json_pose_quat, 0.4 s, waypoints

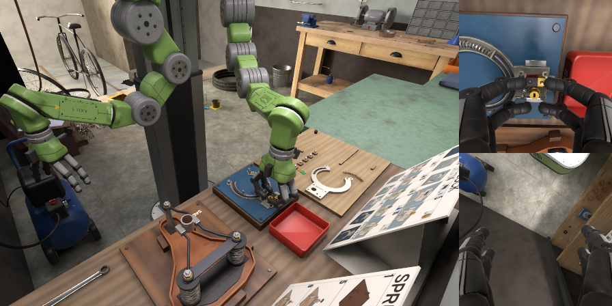R 69 -525 845, 0 0 -100, 87 50 0, 126, tips 18 -74 147, 18 74 147, -18 74 147, -18 -74 147. L 552 -122 842, 0 -8 -100, 100 -1 0, 21, tips 18 18 131, 18 -19 131, -18 -13 128, -18 12 128. Base. Camera 838 -564 1365, -59 57 -58, 69 72 1
{"right": {"position": [0.069, -0.525, 0.845], "rotation": [0.002, -0.500, -0.866, -0.001], "gripper": 0.126, "thumb": [0.018, -0.074, 0.147], "index": [0.018, 0.074, 0.147], "middle": [-0.018, 0.074, 0.147], "ring": [-0.018, -0.074, 0.147]}, "left": {"position": [0.552, -0.122, 0.842], "rotation": [0.028, 0.711, 0.702, -0.031], "gripper": 0.021, "thumb": [0.018, 0.018, 0.131], "index": [0.018, -0.019, 0.131], "middle": [-0.018, -0.013, 0.128], "ring": [-0.018, 0.012, 0.128]}, "base": [0.000, 0.000, 0.000]}

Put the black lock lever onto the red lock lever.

{"left": {"position": [0.552, -0.121, 0.842], "rotation": [0.028, 0.710, 0.703, -0.031], "gripper": 0.027, "thumb": [0.018, 0.021, 0.131], "index": [0.018, -0.022, 0.131], "middle": [-0.018, -0.018, 0.130], "ring": [-0.018, 0.018, 0.130]}}
